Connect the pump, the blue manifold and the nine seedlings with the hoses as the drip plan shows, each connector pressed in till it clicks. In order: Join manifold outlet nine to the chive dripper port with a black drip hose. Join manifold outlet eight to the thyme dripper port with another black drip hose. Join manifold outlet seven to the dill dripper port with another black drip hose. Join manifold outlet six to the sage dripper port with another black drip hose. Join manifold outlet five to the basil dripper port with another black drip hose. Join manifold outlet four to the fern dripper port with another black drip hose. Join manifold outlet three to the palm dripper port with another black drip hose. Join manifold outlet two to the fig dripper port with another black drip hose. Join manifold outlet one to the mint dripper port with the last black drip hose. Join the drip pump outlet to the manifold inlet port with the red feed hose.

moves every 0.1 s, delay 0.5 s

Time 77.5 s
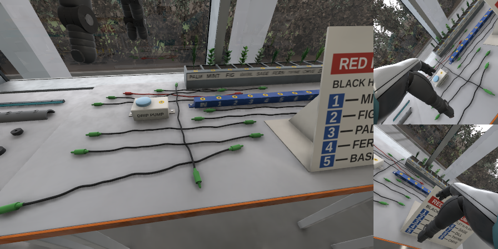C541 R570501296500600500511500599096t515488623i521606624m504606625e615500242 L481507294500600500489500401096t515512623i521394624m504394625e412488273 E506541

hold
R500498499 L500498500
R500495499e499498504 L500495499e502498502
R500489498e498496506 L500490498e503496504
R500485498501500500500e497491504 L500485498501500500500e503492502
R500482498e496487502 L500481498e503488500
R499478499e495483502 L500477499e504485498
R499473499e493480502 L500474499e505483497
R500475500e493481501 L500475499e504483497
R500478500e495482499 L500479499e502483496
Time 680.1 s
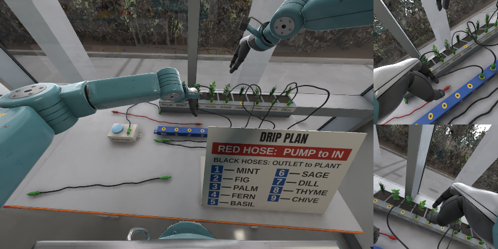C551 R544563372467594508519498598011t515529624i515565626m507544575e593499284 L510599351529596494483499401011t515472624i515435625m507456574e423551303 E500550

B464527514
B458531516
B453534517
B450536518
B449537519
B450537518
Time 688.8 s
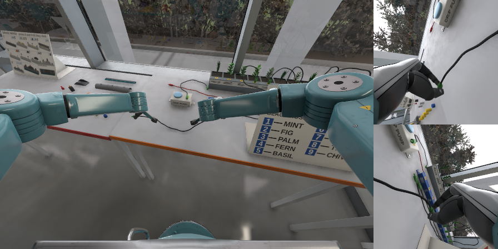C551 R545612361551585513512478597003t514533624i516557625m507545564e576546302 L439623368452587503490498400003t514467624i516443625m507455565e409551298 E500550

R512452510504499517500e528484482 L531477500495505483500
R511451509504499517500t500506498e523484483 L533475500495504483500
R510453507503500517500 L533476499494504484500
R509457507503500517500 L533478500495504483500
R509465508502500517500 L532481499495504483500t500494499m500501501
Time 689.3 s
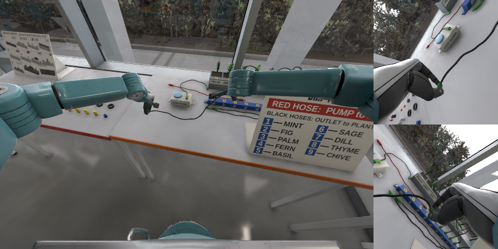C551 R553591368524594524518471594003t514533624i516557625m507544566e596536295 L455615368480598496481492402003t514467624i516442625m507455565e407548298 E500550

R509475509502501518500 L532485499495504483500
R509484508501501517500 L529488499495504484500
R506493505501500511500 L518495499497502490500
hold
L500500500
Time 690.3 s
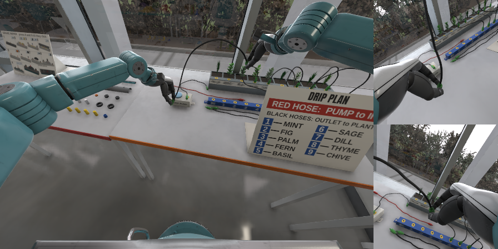C551 R560560376476592532532476592002t513533624i516558625m507544566e612530283 L484598367527594481465491407003t513467624i516442625m507456566e413549300 E500550

B501495501
B502488503
B504479504
B506470506
B508463507
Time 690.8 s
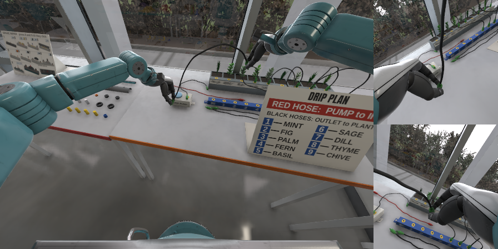C551 R560560376476592532532476592002t513533624i516558625m507544566e612530283 L484598367527594481465491407003t513467624i516442625m507456566e413549300 E500550

B510457509
B511451510
B511445511
B512441512
B513438513
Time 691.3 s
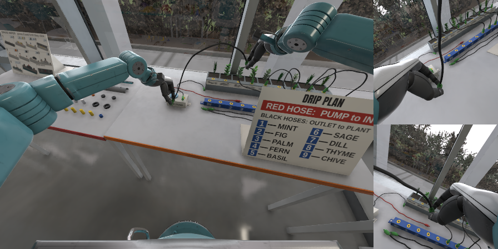C551 R560560376476592532532476591002t513533624i516558625m507544566e610530282 L484598367527594481465491407003t513467624i516442625m507456566e411549300 E500550

B514435513
B514434514
B515434514
B514434513
B514435513
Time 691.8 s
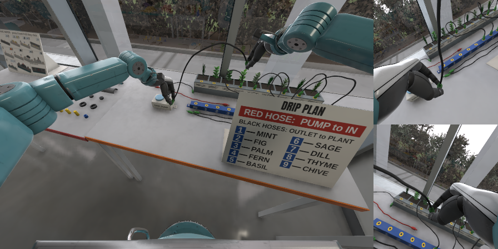C550 R560560376476592532532476591002t513533624i516558625m507544566e609530282 L484598367527594481465491407003t513467624i516442625m507456566e410549300 E500550

B513438513
B512442512
B511447511
B510453510
B509459508
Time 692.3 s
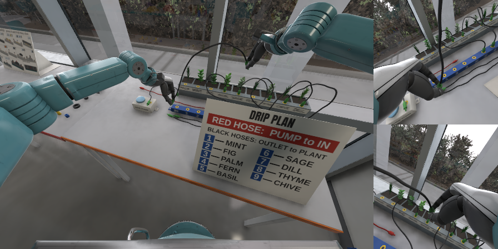C551 R560561376476592532532476592002t513533624i516558625m507544566e609530281 L484598367527594481465491407003t513467624i516442625m507456566e410549300 E500550

B508465507
B506472506
B504480504
B502489502
hold
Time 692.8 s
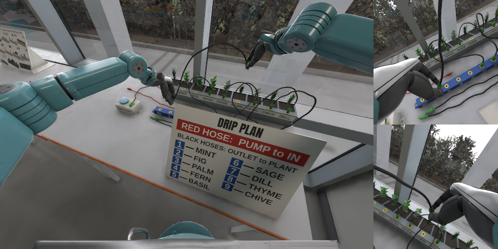C551 R560561376476592532532476592002t513533624i516558625m507544566e610530282 L484598367527594481465491407003t513467624i516442625m507456566e411549300 E500550

hold
hold
hold
hold
hold
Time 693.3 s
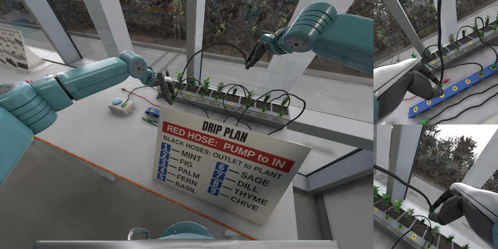C551 R560561376476592532532476592002t513533624i516558625m507544566e612530283 L484598367527594481465491407003t513467624i516442625m507456566e413549300 E500550

hold
R504504503500501506500 L511500499498501494500
R507510506500501513500 L523500498497503488500
R509522508499502517500 L528504498496504485500
R510532508499502517500 L527508498497503485500
R508542507498502515500 L524513498497502486500
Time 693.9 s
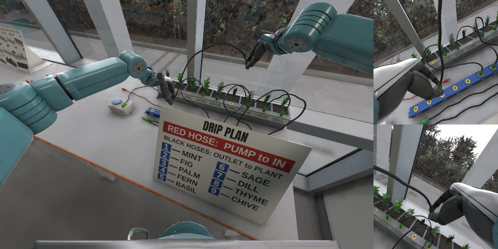C551 R560561376476592532532476592002t513533624i516558625m507544566e612530283 L484598367527594481465491407003t513467624i516442625m507456566e413549300 E500550

R507547507498503514500 L522517497497503487500
R505550507498503513500e500523498 L520520497498503488500
R505550506499502512500e498521500 L517522497498502489500
R503546505499502509500 L515523497498502491500
R501542504499502507500 L513524497499501493500
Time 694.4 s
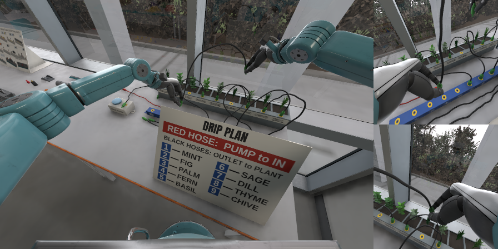C551 R562569379458585532539485591002t513533624i516558625m507544566e615537281 L495599366543587474459494409003t513467624i516442625m507456566e418556300 E500550

R499536503500502506500t503505499i501494498 L510525497499501495500
R499528502500501504500 L507523497499501496500
R499516501 L504514498
hold
hold
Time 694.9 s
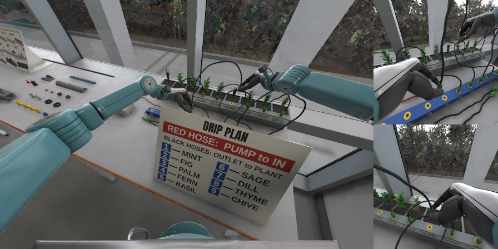C551 R564594382441575532545497589002t513533624i516558625m507544566e614549280 L505609364558575468454498411002t513467624i516442625m507456566e426568299 E500550

hold
hold
hold
hold
hold
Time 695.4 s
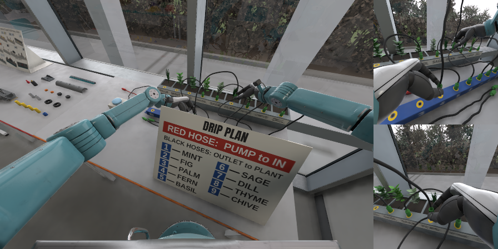C551 R564605383438571532546500589003t515533624i516557625m507544566e612556281 L509618363563571467453500412002t513467624i516442625m507456566e432573297 E500550

hold
R498506503 L503504500499500501500
R495512506500500499500t501508498i501492498 L507507499498500502500t501491497i501507498m500500499
R495513505t501509498i501491498m500501499 L507509499498500502500i501508498m500499498
R498509503m500501498 L503509500
R499507501i501491497 L501508499500500501500m500499498
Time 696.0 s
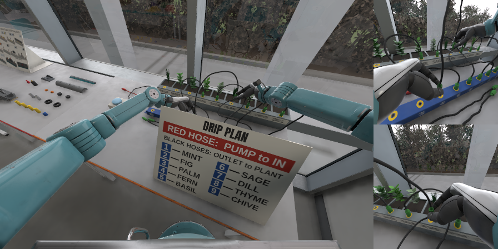C551 R564605383438571532546500589003t515533624i516557625m507544566e612556281 L509618363562571467453500412002t513467624i516442625m507456566e431573297 E500550

R500507500 L501507499
R500507500 L500506500
R500506500 L500505500
R500506500t501511497i502490497m500500499 L500505500
R500506500t501513496i502488496 L500505500t500491498i501510497m500500499
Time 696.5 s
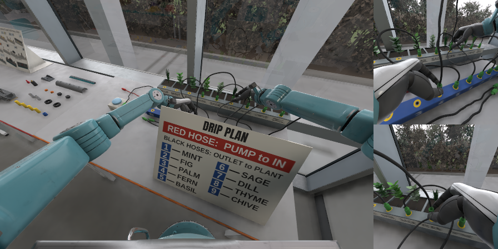C551 R562610385438572532546500589003t515533624i516557626m507545565e609558283 L511622363561571465453497412002t513466624i516442626m507455565e435574297 E500550

R500506500t501515496i502486495 L500505499t500489497i502512496
Rt501516495i502484494 Lt500487496i502513495
R500505500499500499500t501518494i503483493 Lt501485495i503514495
Rt501520493i503481492 Lt501483494i503516494
Lt502481493i503517493
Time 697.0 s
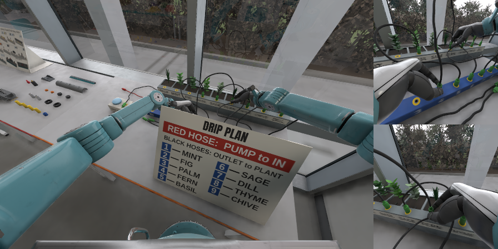C550 R562612385438572533546499589003t515533625i516556626m507545563e608560283 L511624363561572465453497412002t513466624i516442626m507455564e437574297 E500550

Rt502522492i504479491 Lt502479492i503520491
R500508499t502526489i505475488 L499506500t502476490i503524489
R500511499i505474488 L499510499t503475490
R500511499t502526489
R500509499
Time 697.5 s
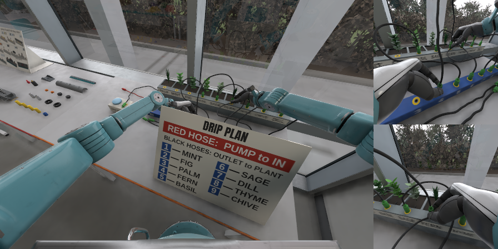C550 R562613385439572532546499589002t516534624i516556626m507545563e608560284 L511624363561572465453497412002t513466624i517443626m507455563e437575297 E500550

R500505500 L501504501
R500501501i505473487e500496502 L501501501t502480492i502520491
Rt501519493i503480491m500500502e500496502 L501500501t501492498i500508498
R500501501t500507498i501494497m500497504 Lt501500500i501500500
Rt499497500i499506499m499499509 Lt501501500i502499500
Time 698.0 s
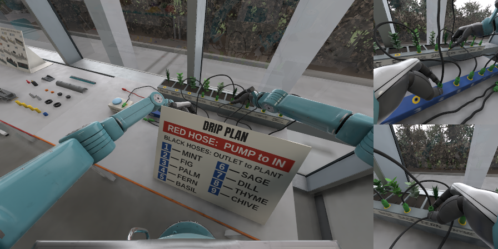C550 R562614385439572533546499589001t516535624i516557626m507545563e608561284 L511625363561571466453497412001t513465624i518443626m507455563e438575297 E500550

Rt500495500i499508499m499499506 Lt500501500i501498500
Rt500495500i499508500m499500505 Lt499502500i500498500
Rt499496500i499505500m500500505 Lt500504500i500495500m500500501
Rt500499500i500501500m500501505 Lt501504500i499495499m500501505
Ri500499500m500501506 Lt502502500i498496499m500502507
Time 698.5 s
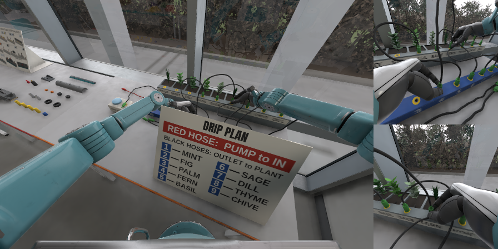C550 R562613385439572532546500589001t516534624i516557626m507544564e608559284 L511625363560572465453497412003t513466624i517442626m507455563e437575297 E500550

Lm499502508
Lm499500506
Lm499500504
hold
Lm500500502
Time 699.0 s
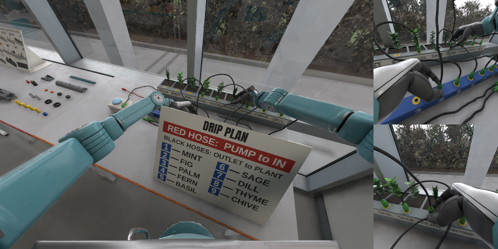C551 R562613385439572532546500589011t515529624i515565625m506543574e608559284 L511625363560572465453497412009t513471624i518438626m507455564e437575297 E500550

Rm500500499
hold
Rm500500499
Rm500500498
R499501500
Rm500500498
hold
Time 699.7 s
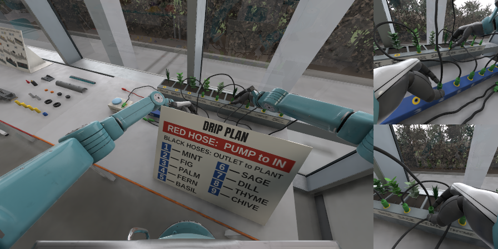C551 R562614385439572532546500589010t515529624i516564625m506544576e608559284 L511625363560572465453497412010t515471624i516435625m506457574e437575297 E500550

hold
R500491500 L500493500
R501484500t500502500i500499500 L500488500t500498500i499501500
R501487500t500504500i500497500 L500490500t500496500i499503500
Rt500504500 Lt500496500i500503500
Rt500504500i500497500 Lt500496500i500504500
R501500500t500504500i500497500 Lt500496500i500504500
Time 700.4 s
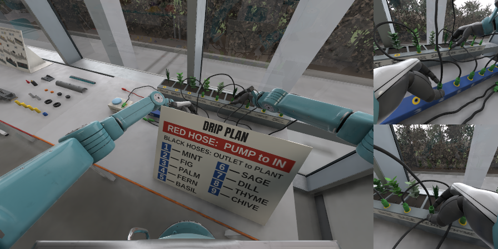C551 R562613385439572532546500589010t515529624i516564625m506544574e608559284 L511625362560572465453497412010t515471624i516435625m506457574e437575297 E500550

Rt500504500i500497500 Li500504500
Ri500496500 Lt500497500i500504500
Rt500504499i500496499 Lt501496499i501505499
Rt501518493i503483493m500500498 Lt502482493i503518493m500500498
Rt503529486i505473486m500500497 Lt503471487i505527486m500500497
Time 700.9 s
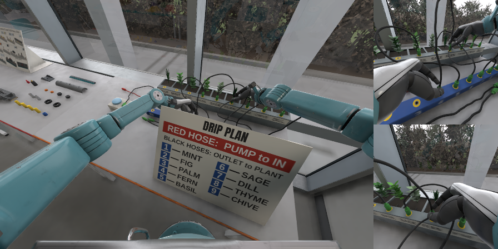C551 R562609385439572532546500589004t515534624i516561625m506544574e609557283 L511622363560572465453497412004t515467624i515439625m506457574e435574297 E500550

Rt504530486i506473486m500500497 Lt503476490i505523489m500500497
R500502500t504532483i506470483m500500497 L500501500t503475489i505524488m500500497
R500504499m500500497 L500503500m500500497
R501508499t504530485i506472485m500500497 L500506500t503476490i505523489m500500497
R502510500t503527487i505474487m500500497 L499509500m500500497
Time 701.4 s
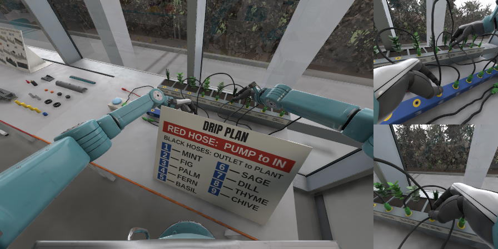C551 R562609385439572532546500589000t516539623i516555624m506544573e609557283 L511622363560572465453497412000t516462623i516445625m506457573e435574297 E500550

R501510500t502525488i504476488m500500497 Lt502478491i504522490m500500497
Rt502523490i504478490m500500497 Lt501480492i504520491m500500497
Rt502521491i504479491m500500497 L500508499t501482492i504519492m500500497
R501510499t501520492i503481492m500500497 Lt500483493i503517493m500500497
R501510499t501519492i503482492m500500497 Lt500484494i503516494
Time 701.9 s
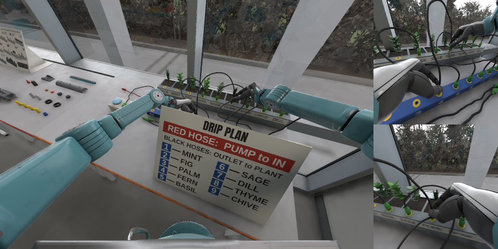C550 R562610385438572533546499589000t516540623i516555624m506544569e609558284 L511622363561572466453497412000t516461623i516445625m506456569e436574297 E500550

Rt501518493i503484493m500501498 Lt500485494m500499498
Rt501516494i503485494 Li502516494
Ri503486494 Lt500486495i502515494
L499508499i502514494
R500513498 L499511499t499487496i502513495
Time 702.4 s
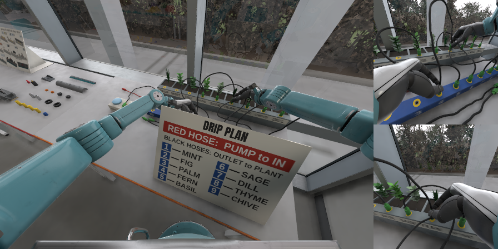C550 R562610385438571533546499589000t516539624i516555625m506544565e609558284 L511622363561571466453498412000t517461624i516444625m506456564e437574297 E500550

R500516498t500518493i501484493 L499514499
R501519498t500520492i501482492 L499516498t499486495
R501521498t501522491i503480491 L498518498
R500521498t499518493i503483493 L497520497t498487495
R500521498t498513495i502488495 L497521497t497492497i501508497
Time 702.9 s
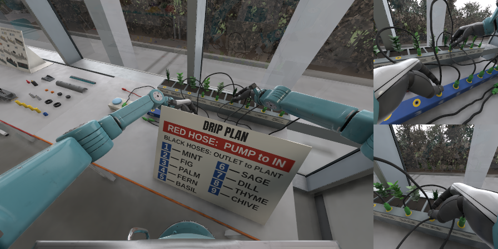C550 R562610385438571533546499589000t517539624i518555625m506545563e609558284 L511622363561571466453498412000t517461624i516445625m506455563e436574297 E500550

Rt497508498i501493498m500499501 Lt497495499i501505499m500500502
Rt497504499i501496499m500499503 Lm500501503
Rm500499504 Lt497494498m500501504
Lm500501504
Ri500496499m500500503 Lt497493498
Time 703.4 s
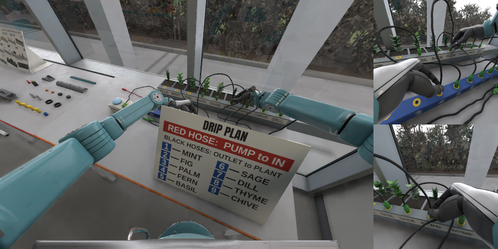C550 R563612385438571534546498589000t519540623i516554624m506545563e609560284 L511624364562571466453499412000t519461624i516445625m506455563e438575298 E500550

Lm500500501
R500518499 L499515498
R499510500t496501499i499500500m500500502 L500508499t496497498i499501499m500500501e497498501
R499501501t496494500i499506500m500500504 L501501500t496504499i498494500m500501503e494495502
R499499502t496490501i498510501m500499504 L501499500t496509500i498490501m500500505e496496501
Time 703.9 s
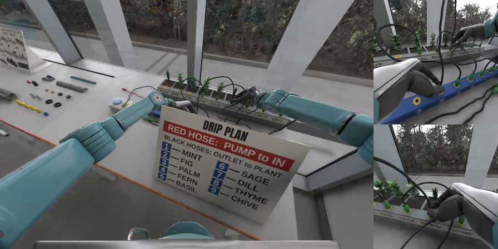C550 R563612385438571534546498589000t520539624i517555624m507544567e609560283 L511624364562571466453499412000t519463624i517445625m506457568e438575298 E500550

R500496501t497495501i499506501m500500503 L499496500t497503500i499494501m500500505
R503483498t498493501i499506501m500500503 L496483502t498506500i499494500m500500502
R507469495499500498500t499497500i499502500e511479496 L491471504501500501500t500502500i500497500m500500502
R508456495499499497500m499500501e513471495 L487463507502500503500
R508449495499499495500e511470496 L484462509503500505500
R505446496498498493500m500500499e507470497 L483466510504501506500
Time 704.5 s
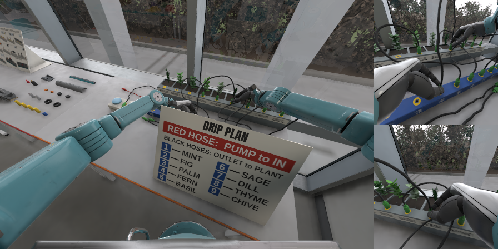C551 R563611384439572532546500589002t517534624i516560625m507543572e609559282 L511624363560572465453497412002t516466624i516441625m506457571e436574297 E500550

R501445497497498492500e502471501 L482473510505501507500
R496445500496497489500e494470507 L480485511506501509500
R492446502495496486500e487469512 L478495511507501512500
R489449504495496484500e480468516 L476502511509501514500
R489456504495496483500 L475508510510501515500
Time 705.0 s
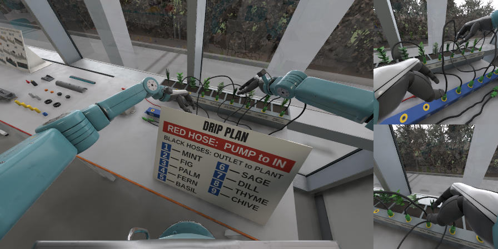C551 R566594382442575531546498589010t515529625i515564625m506543575e615548280 L506609366557575468453498412010t515471624i515435625m507457575e428566300 E500550

R490464504495496483500 L474510508511501516500
R492472503495495482500 L474512506511501516500
R493480503495495482500 L474513504510501515500
R494486503495495482500 L474514502510502515500
R496493504495495482500 L474514501511502515500
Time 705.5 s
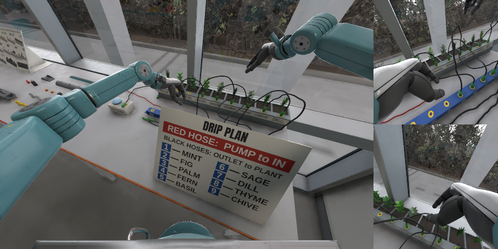C551 R564566382458588522540496592010t515529625i515564625m506544574e610532285 L494602372541588477452500412010t515471624i515435625m507457575e423558301 E500550

R498497503496496482500 L473515500511501515500e484495496
R498501503496496482500 L473516499511501515500
R498502503496495482500 L474516498510501515500
R497503503496495482500 L475515497510501515500
R497502502496495482500e477492506 L475514497510501515500
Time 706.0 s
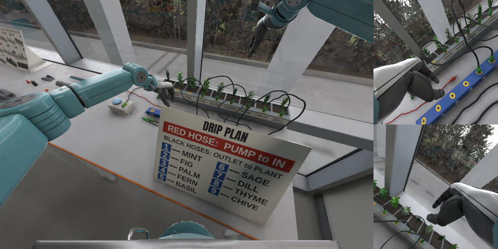C551 R561552383487599511530493595010t515529625i515564625m506544574e597521292 L479609375515599495450503414010t515471624i515435625m507457575e416555300 E500550

R496500502496495482500 L475513497511502515500
R495498502496495482500 L477511496511502515500
R494498503496495482500 L478509496510501515500
R493495503497495482500 L480507496510501514500
R491493502497495482500 L481505495511501514500
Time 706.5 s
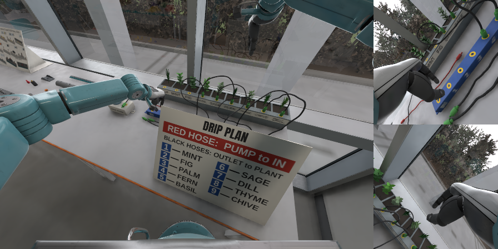C551 R561552385519598503519493598010t515529625i515564625m506544574e585517297 L464617376487598515447506416010t515471624i515435625m507457575e408554297 E500550

R490492502497496482500 L483505494511501514500
R491497502497496484500 L486511495510501513500
R494503502497496486500 L490516497508501511500
R497503501 L495513498505501507500
R499501500500500497500
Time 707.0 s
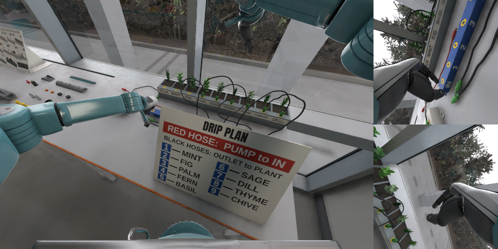C551 R560550386550587499508496600010t515529625i515564625m506544574e572515300 L451622375463587534443507418010t515471624i515435625m507457575e403558293 E500550

hold
R500500500500500500500
hold
hold
L501512501500497500500e508505504
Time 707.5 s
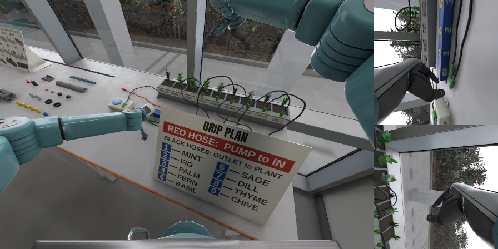C551 R557549387570571499501500600010t515529625i515564625m506544574e561516301 L444627373448571547439508421010t515471624i515435625m507457575e401564290 E500550

L502522501500495500500
L502523501500496500500
L500517501
L500511500
L500506500
R500501501
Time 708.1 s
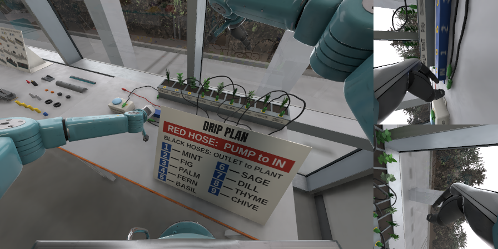C550 R557548387571571499501500600010t515529625i515564625m506544574e561516301 L444630373446571546441508419010t515471624i515435625m507457575e403564291 E500550

hold
Lt503497500i500503500
Lt502495500i500505500
Li500505500
Lt502495500i500506500
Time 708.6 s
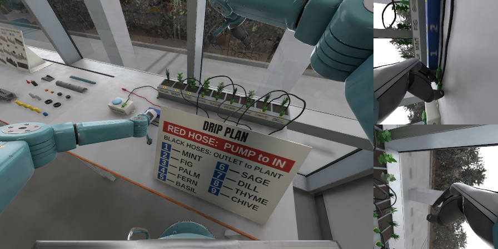C550 R557548387571571499501500600010t515529625i515564625m506544574e561516301 L444636374445570545443508418010t513471624i515435625m507457575e407569292 E500550

Lt503496500i501506500
Lt503496500i501504500
Lt503496499i501505498m500500499
Lt503490497i501510496m500500497
Lt504485495i503515494
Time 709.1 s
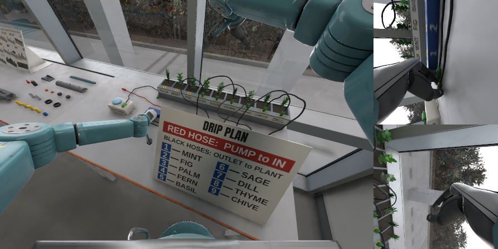C551 R557548387571571499501500600010t515529625i515564625m506544574e561516301 L444636373445570545443508418005t512468624i515440626m507457575e407569291 E500550

Lt504484494m500500497
Lt504484495i503515494m500500497
Lm500500497
Lm500500497
Lm500500497
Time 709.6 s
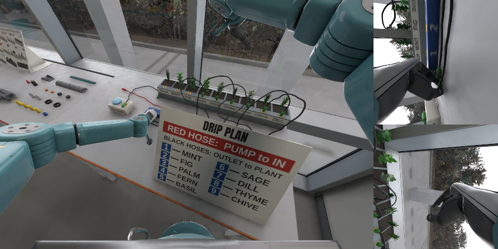C551 R557548387571571499501500600010t515529625i515564625m506544574e561516301 L444636374445570545443508418002t513467624i516443625m507457573e407569291 E500550

hold
Lm500500497
R500494499 L500497499t503486496i501514495m500500497
R499484498500500501500 L499488499t503487496m500500497
R499489493500501503500 L497481500t503489497i501511496m500499498
R498511486499502504500e515495498 L496481500500499500500t502493498i501507498m500499498
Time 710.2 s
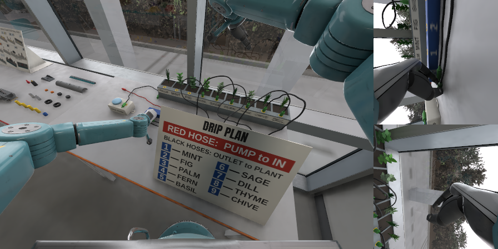C551 R557548387571571499501500600010t515529625i515564625m506544574e561516301 L444636374445570545444509418001t513466624i517443625m507456568e407569291 E500550

R498529484498502505500e521501499 L496487500t502495499i501505499m500499500
R498535486499501505500e520505501 L495492501m500500501
R498527490499501504500e514507501 Li501506498m500500502
R499513495 L498499500
hold
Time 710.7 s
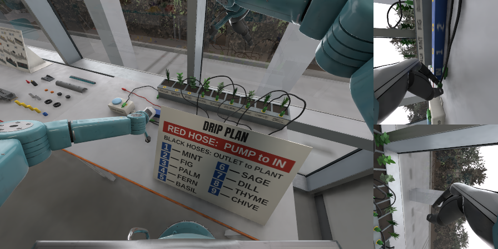C551 R556545384569573499502500600010t515529625i515564625m506544574e562514300 L443631373445571545444508418002t514466624i516443625m507456564e405567291 E500550

hold
hold
hold
hold
L500501499t500494498m500500501
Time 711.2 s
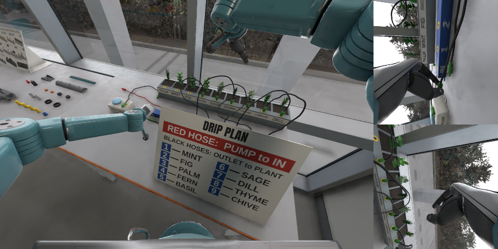C551 R555557379564576496503502600010t515529625i515564625m506544574e570516300 L442628373445571544444508417003t514467624i516443626m507455565e402564291 E500550

hold
hold
hold
hold
B500505500
